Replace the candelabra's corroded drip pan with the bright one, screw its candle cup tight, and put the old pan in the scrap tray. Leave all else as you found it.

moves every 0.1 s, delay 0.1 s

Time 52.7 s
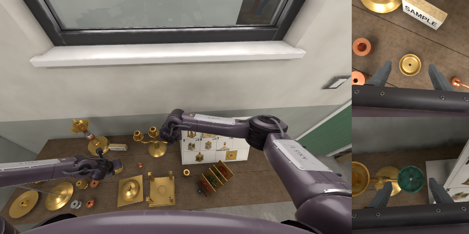C550 R490658346497589546600500507074e565578301 L410683314484591538592500539074e372563262

R500505505
hold
R501500499
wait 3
R501499499500500500470
hold
hold
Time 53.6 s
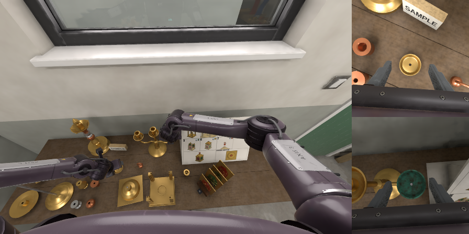C550 R490660348497589546600500507074e565578301 L410683314484591538592500539074e372563262

hold
hold
hold
hold
R500494498
R500488498
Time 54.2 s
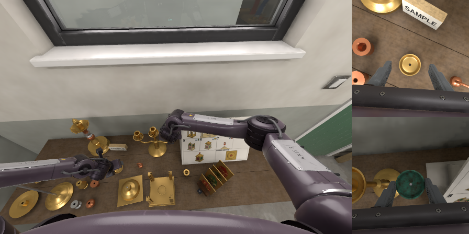C550 R490660348497589546600499507057e564578301 L410683314484591538592500539074e372563262

R500482499
R500478499
R500484498
R501493498
hold
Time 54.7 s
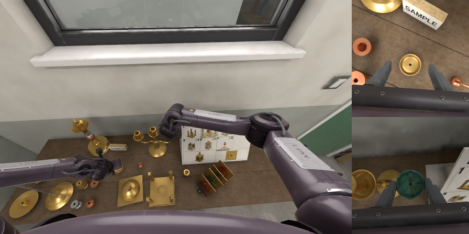C550 R490652348497589546600500507057e565576302 L410683314484591538592500539074e372563262

hold
hold
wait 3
R502499499
hold
hold
